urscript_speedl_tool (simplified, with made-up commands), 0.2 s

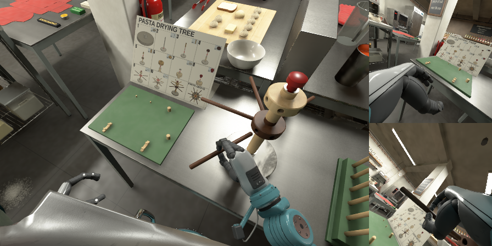R 89 426 225, -44 47 76, -21 -88 42, 1, tips 18 35 106, 19 56 108, 6 45 63. L -270 573 167, 76 50 42, 49 -1 -87, 54, tips 15 -12 124, 21 -81 125, 4 -81 125. Base. Camera 634, 0 81 59, 100 0 0

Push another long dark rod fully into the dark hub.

right: speedl(in_tool([-0.059, 0.004, -0.008, 0.00, 0.00, 0.00]), a=5)
right: rq_move(255)
right: set_thumb([0.000, 0.000, 0.000])
right: set_index([0.000, 0.000, 0.000])
right: set_middle([0.000, 0.000, 0.000])
left: speedl(in_tool([0.000, 0.000, 0.000, 0.00, 0.00, 0.00]), a=5)
left: rq_move(112)
left: set_thumb([0.000, 0.000, 0.000])
left: set_index([0.000, 0.000, 0.000])
left: set_middle([0.000, 0.000, 0.000])
set_base([0.000, 0.000, 0.00])
